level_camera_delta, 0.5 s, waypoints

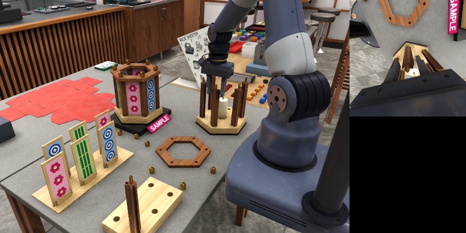R 154 445 972, 0 100 0, -85 0 53, 44. Base. Camera 628, 0 49 87, 100 1 0

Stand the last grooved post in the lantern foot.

R471437443500500500506 B500500500
